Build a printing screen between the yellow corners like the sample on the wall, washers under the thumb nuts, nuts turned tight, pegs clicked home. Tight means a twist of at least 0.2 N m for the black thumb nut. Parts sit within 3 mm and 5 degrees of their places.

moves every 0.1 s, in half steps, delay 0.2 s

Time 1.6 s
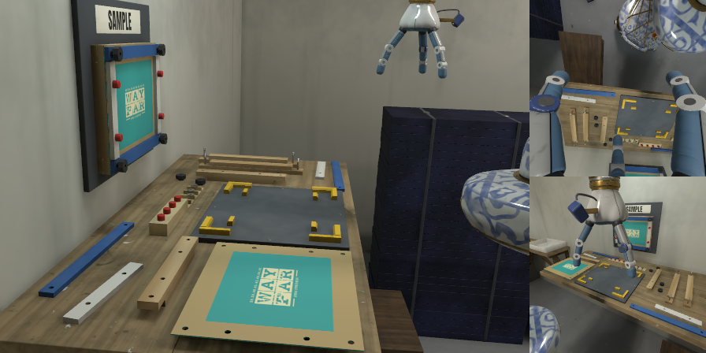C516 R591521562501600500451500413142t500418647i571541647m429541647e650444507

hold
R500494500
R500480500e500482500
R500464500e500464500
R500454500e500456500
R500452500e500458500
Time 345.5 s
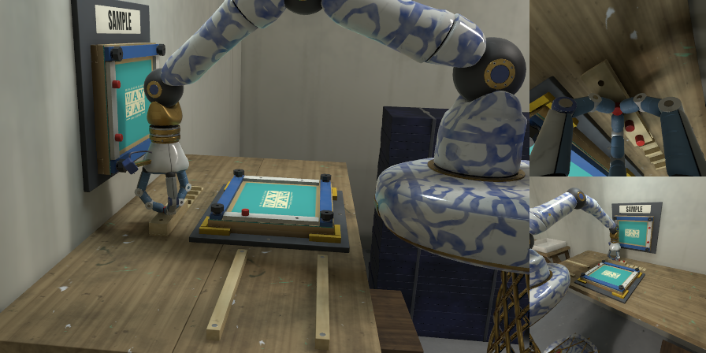C516 R454592499501600501460500592010t500487632i511506632m489506631e517482477

R502464500
R508452498
R518446496
R543448490
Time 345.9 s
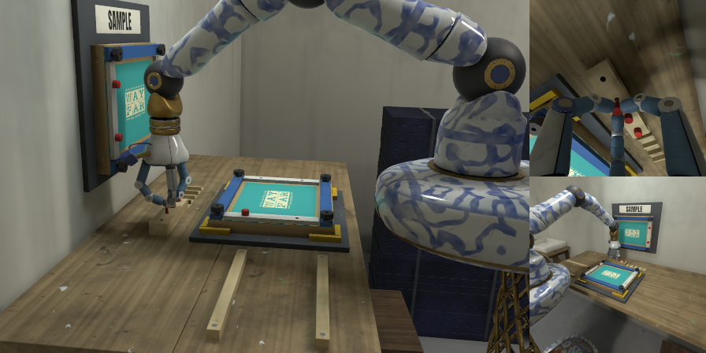C516 R454588499501600501460500592010t500487632i511506632m489506631e518480477

R570452484
R588460480t500505497i493496495m506496496
R594472479t500506497i492495495m507495495
R597482476t500506496i491495494m508495494
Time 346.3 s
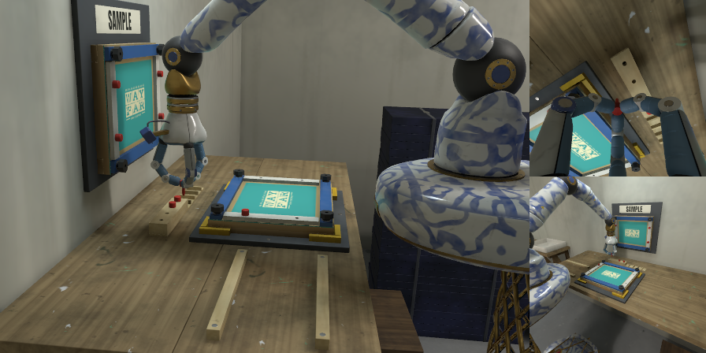C516 R465576496500600501460499592010t500487632i511506632m489506631e525466474

R599488475t500507496m509495494
R599494475
R599500475
R599506475
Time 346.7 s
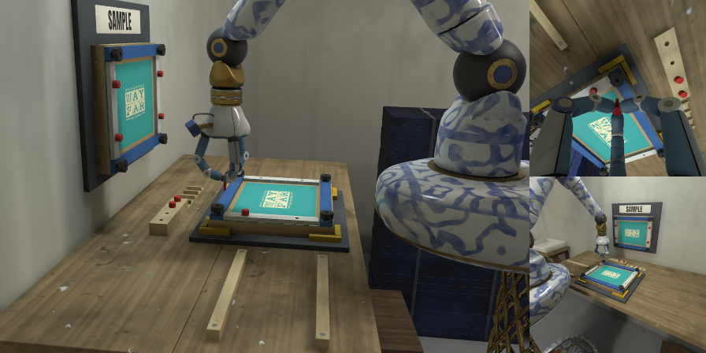C516 R484573491500600501460499592010t500487632i511506632m489506631e538452471

R599512475t500506496i492495494m508495494
R593520477t500505497i493495495m507496496
R582526481t500506496i492495494m508495494
R557530487t500505497i494496495m506496496
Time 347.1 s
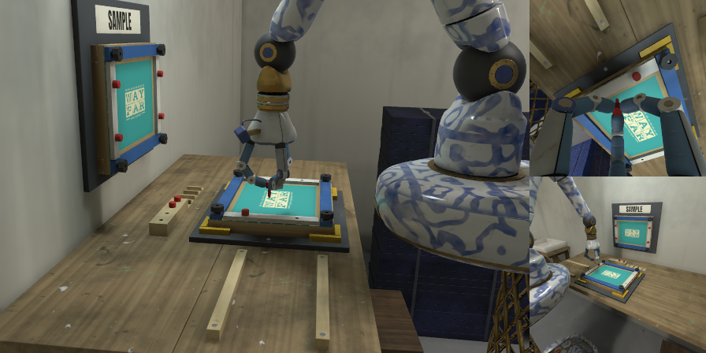C516 R508574485500600501460499592010t500487632i511506632m489506632e549443469

R531530493
R512518497
R504506499
hold
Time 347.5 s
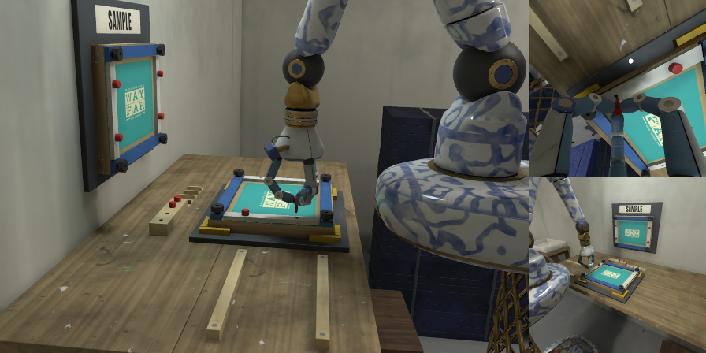C516 R519580482500600501460499592010t500487632i511506632m489506632e550443470

hold
hold
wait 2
R500506500t500508495i490493492m510494492
R500512500t500512492i484490487m515491487
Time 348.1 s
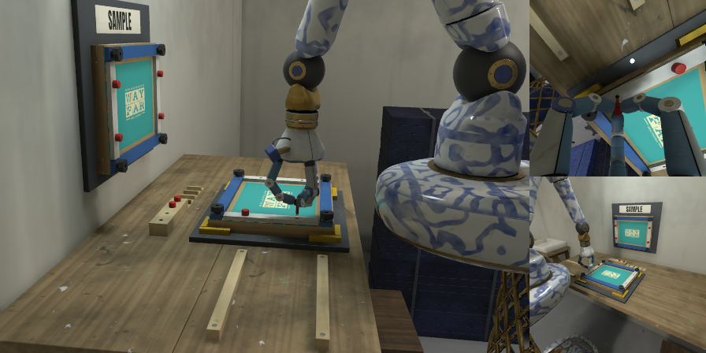C516 R519581482501600501460500592010t500487632i511506632m489506632e550443470

R500514500m516490487
R500514500t500512491
R500514500
R500512500i484490486
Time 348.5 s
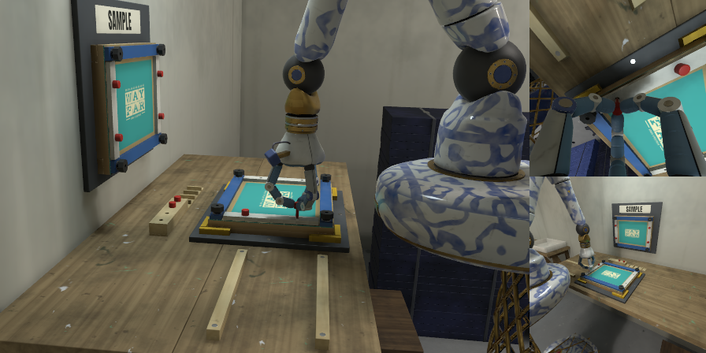C516 R519583482501600501460500592010t500487632i511506632m489506631e548444470

R500508500t500513491i483489485m517490486
R500506500t500515489i481488482m519489483
Rt500517487i479487479m521487480
Ri478487478m522487479
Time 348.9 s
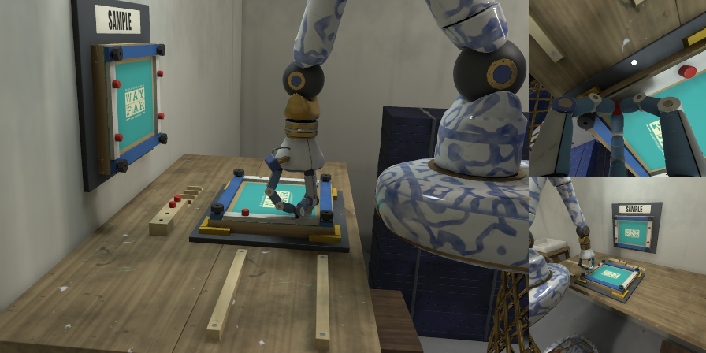C516 R519585482501600501460500591010t500487632i511506632m489506632e546446471

R500502500
R500508500
R500514500
R500516500
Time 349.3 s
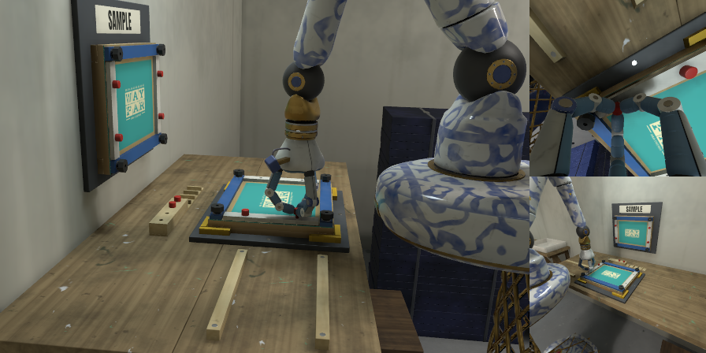C516 R519585482501600501460500591010t500487632i511506632m489506632e546446471

R500520500
hold
hold
hold
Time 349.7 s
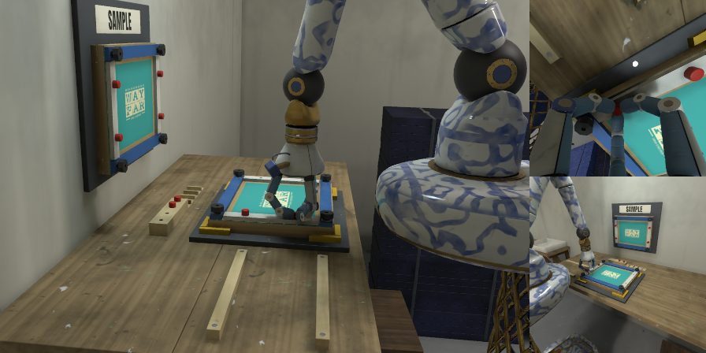C516 R519588482501600501460500592010t500487631i511506631m489506631e544447472

R500504500t500509494i487493491m513493491
R500500500t500499500i499500500m501500500
R500498500i501500500m499500500
Rt500498500i501501500m499501500
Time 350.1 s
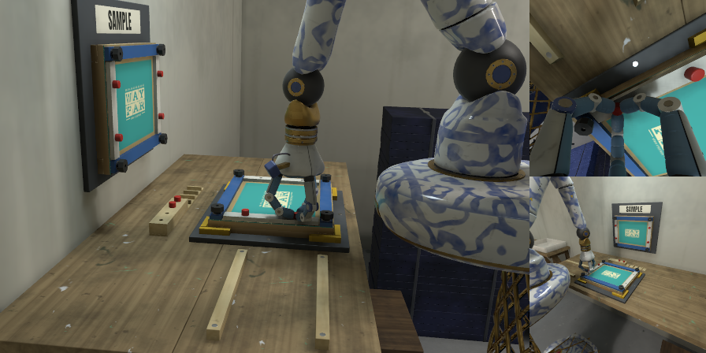C516 R519587482501600501460500592010t500487632i511506632m489506632e544447472

R500500500t500498500i502501500m498501500
Rt500497500i502501500m498501500
Ri503502500m497502500
hold
R500496500t500498500i503502500m498502500
R498484500t500497501i503502501m497502501
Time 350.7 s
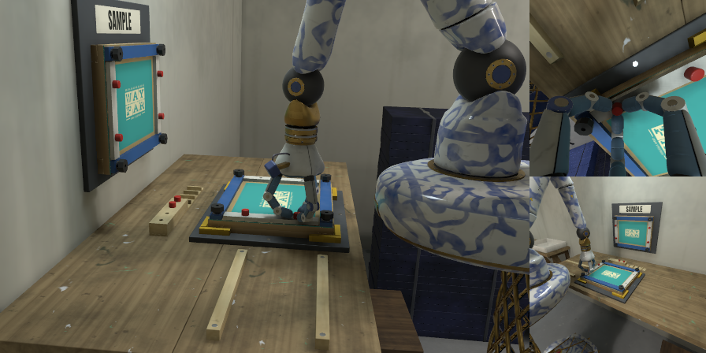C516 R519587482501600501460500592018t500482632i514508632m485508632e544447472

R493470504
R472466513
R446468523t500499500i501501500
R421476530
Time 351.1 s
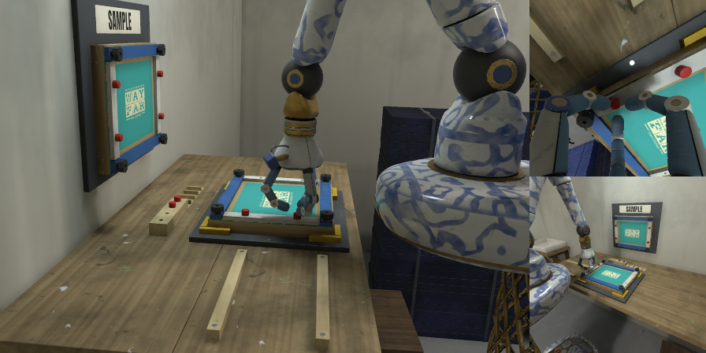C516 R518583483501600501460500592024t500480633i517510633m483510632e546445471

R406484538
R401490541
R401494541
R400498539
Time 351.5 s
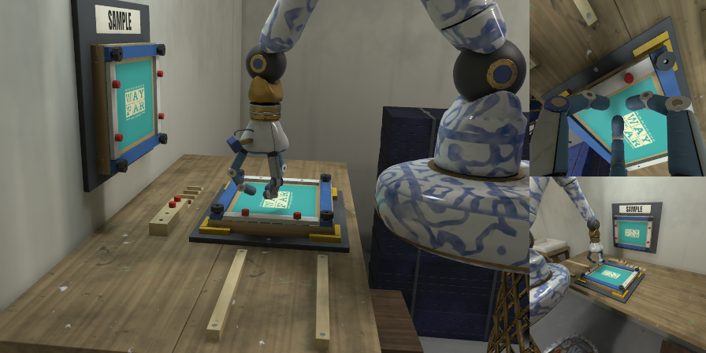C516 R500578490501600500460500592026t500479632i518511633m482510633e543447471

R400502539
R401506541
R401510541
R404518538
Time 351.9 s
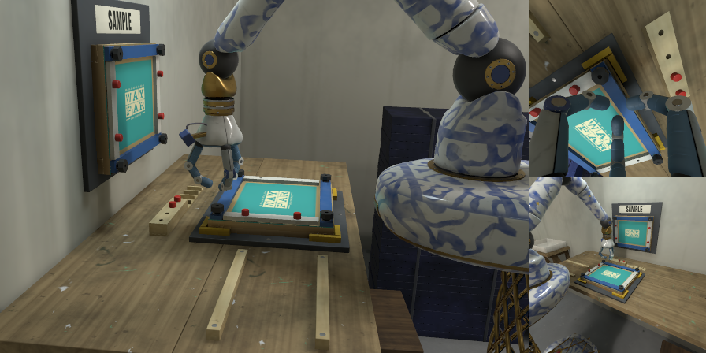C516 R478578499502600500460500592026t500479632i518511633m482510633e533457475

R413524534
R438528524
R462530515
R483518506
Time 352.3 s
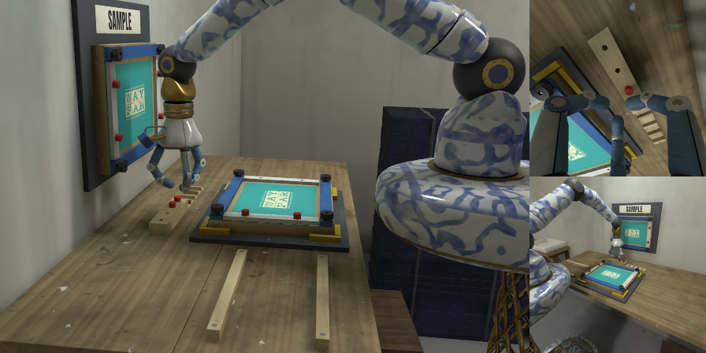C516 R459583507502600500460500592026t500479632i518511633m482510633e522473480

hold
R500500500
hold
hold
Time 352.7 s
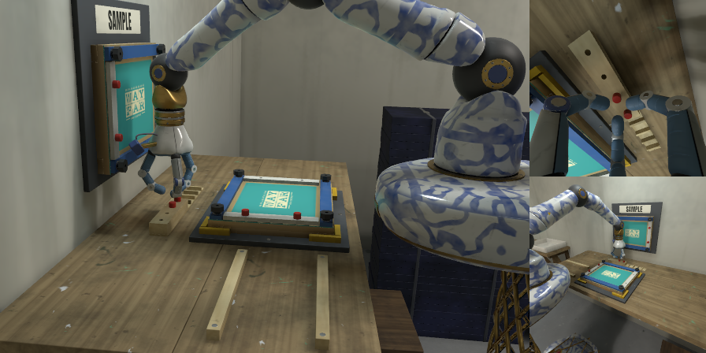C516 R455586508501600501460500592026t500479632i518511633m482510633e519480482

hold
hold
R500514500
R500528500
R500530500
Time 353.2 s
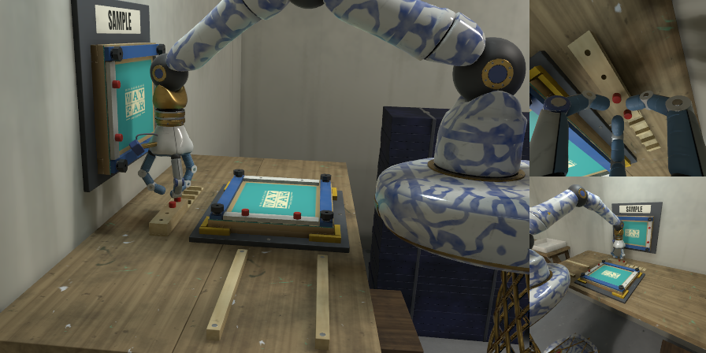C516 R455586508501600501460500592026t500479632i518511633m482510633e519479482

R500524500
R500512500
hold
hold
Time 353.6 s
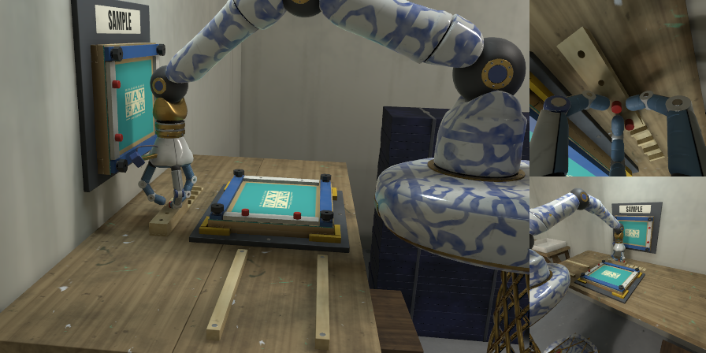C516 R455592508501600501460500592026t500479632i518511633m482510633e517483482

R500500500t500503500i498498500m502499500
R500502500t500505500i496497500m504497500
Rt500505500m504497500
Rt500504500i496498500m504497500
Rt500504500i496498500m505498500
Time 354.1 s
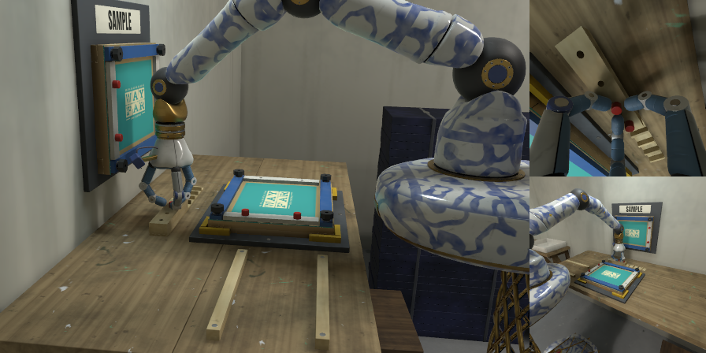C516 R455592508501600501460500592020t500483632i516509633m484509633e517483482

Rt500504500i496498500m505498500
Rt500502500i496498500m501500500
Rt500501499i498499498m502498498
Rt500504497i494497495m507496495
Rt500505496i493496494m509495493
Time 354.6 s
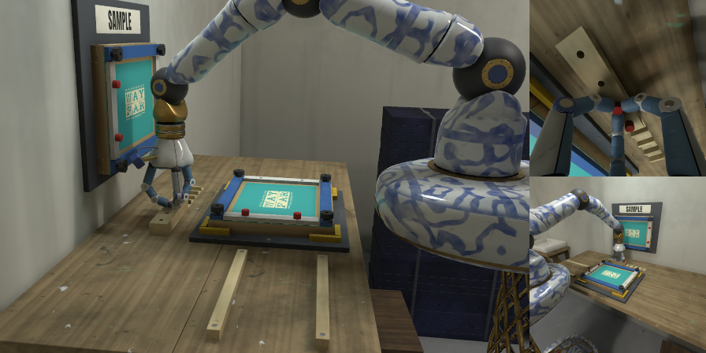C516 R455592508501600501460500592012t500486633i512507633m488507634e517483482

Rm508495494
Rm507496495
R500496500
R500480500
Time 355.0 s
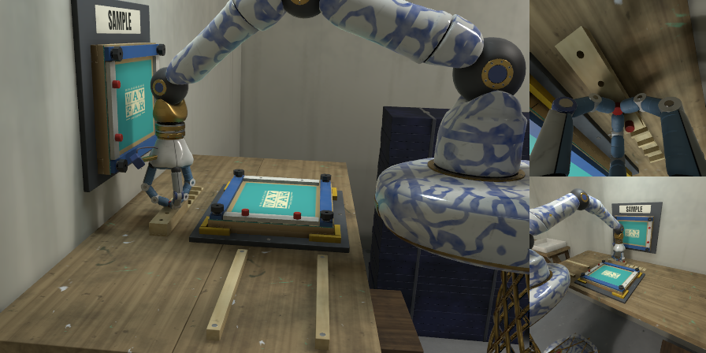C516 R455593508501600501460500592010t500487632i511506632m489506632e517483482

R502462502
R508452508500504500500
R521450520500508500500
R542454540500514500500
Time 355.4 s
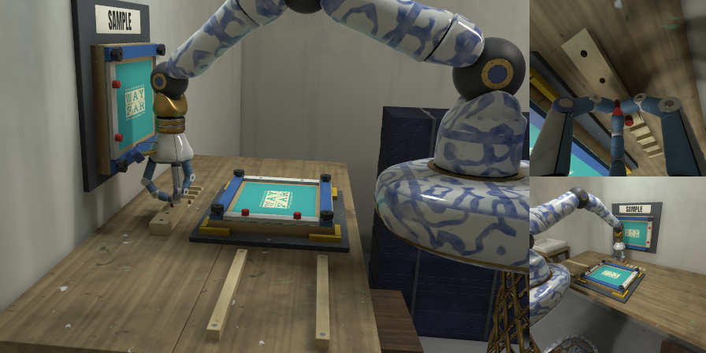C516 R455590508501600501460500592010t500487632i511506632m489506632e518481482

R563462559500520500500
R571472570500522500500
R576482573500524498500m508495495
R579488574500526498500m507495495
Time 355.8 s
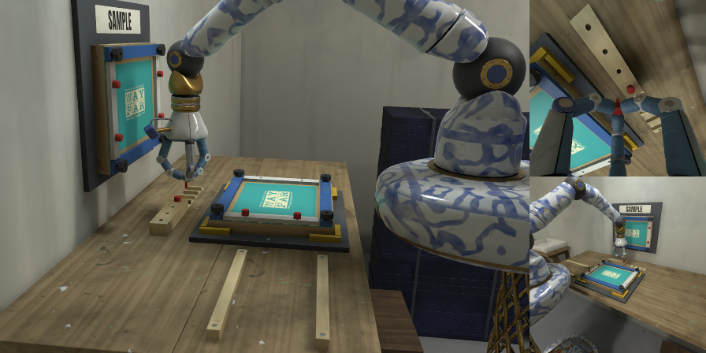C516 R464579517500600501469499595010t500487632i511506632m489506632e524470484

R579494574500526498500
R579498576500526498500
R579502576500524500500
R576510573500524500500
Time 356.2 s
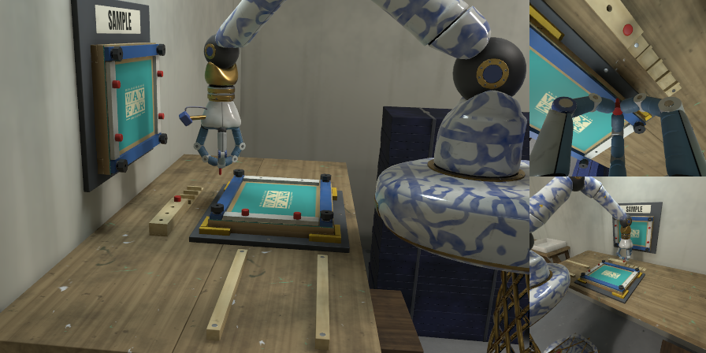C516 R479576530500600500486500599010t500487632i511506632m489506632e531463491

R570516566502524498500
R552522550502516498500
R531524530500510500500
R515514513
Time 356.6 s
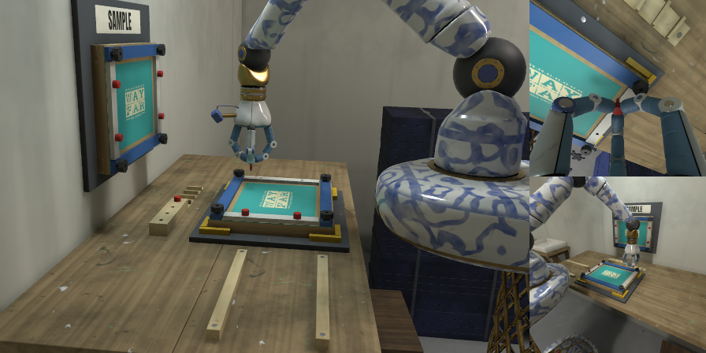C516 R498578548501600500507500600010t500487632i511506632m489506632e536462499

hold
R500500500
hold
hold
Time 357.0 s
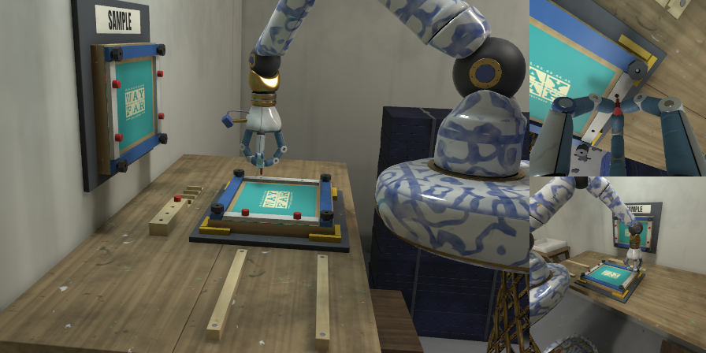C516 R502581552501600500511500599010t500487632i511506632m489506632e537463503

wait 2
R500506498t500508495i490494493m511493492
R500512498t500512491i484491487m517490486
R500514498i484490487
R500514500
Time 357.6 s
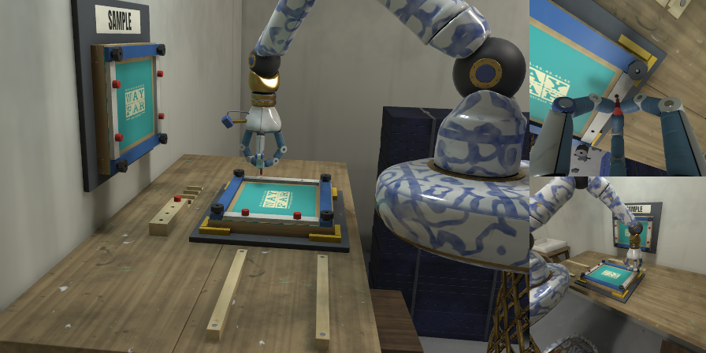C516 R502581552501600500511500599010t500487632i511506632m489506632e537463503

R500514500
R500512500
Rt500514490i482489484m519488483
Rt500516488i480488481m521487480
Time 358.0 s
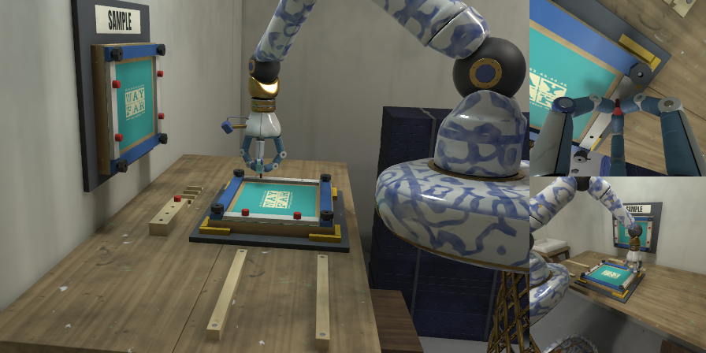C516 R502584552501600500511500599010t500487632i511506632m489506632e536465503

Rt500517487i478487479m523486478
R500502500
R500504500
R500508500m523486477
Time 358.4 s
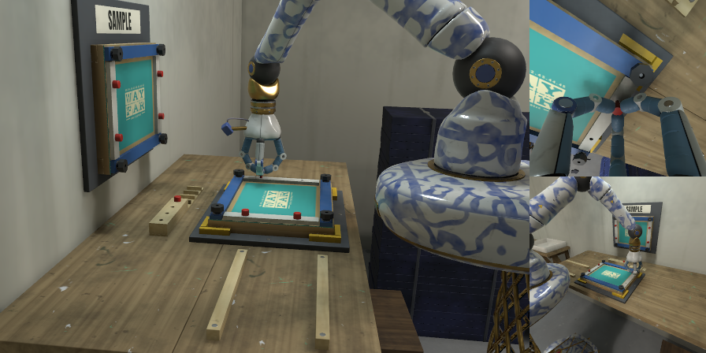C516 R502585552501600500511500599010t500487632i511506632m489506632e535465504

R500514500
R500516500
R500520500
hold
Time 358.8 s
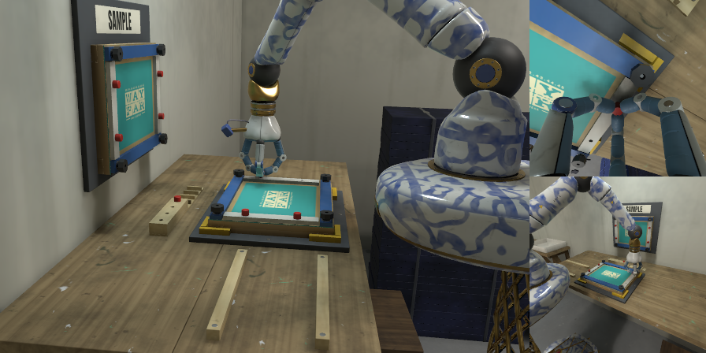C516 R502586552501600500511500599010t500487632i511506632m489506632e535466504

hold
hold
R500504500t500513490i482490484m519489484
R500500500t500505497i493496496m507496496
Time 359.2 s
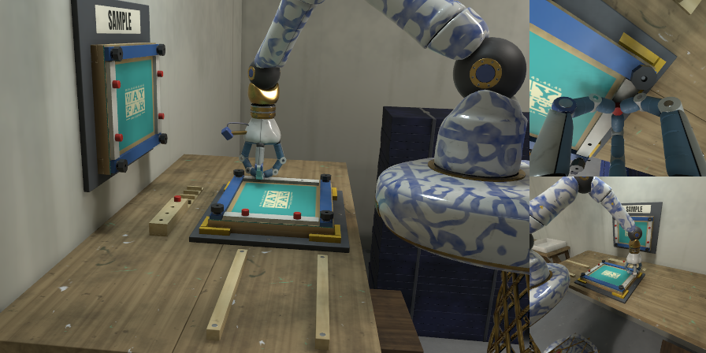C516 R502588552501600500511500599010t500487631i511506631m489506632e535467504

Rt500499500i500500501m500500501
Rt500498500i501501500m499501500
R500500500t500498500i502501500m498501500
Rt500498499i502501499m498501499
Rt500496500i503502500m497502500
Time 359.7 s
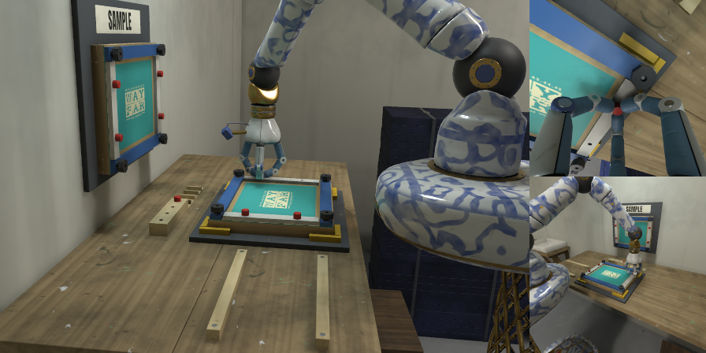C516 R502588552501600500511500599013t500485632i512507632m488507633e535467504

Rt500497500
Rm497502500
R500496500t500498500i503502500m497502500
R500480498t500497501m497502500
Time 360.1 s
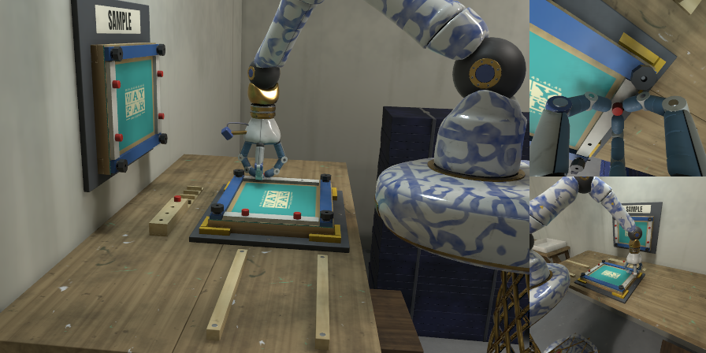C516 R502588552501600500511500599019t500482632i515508632m485509632e535467504

R495464495500498500500
R473456480500490500500i501501501
R450460462500484500500
R431468448500478500500
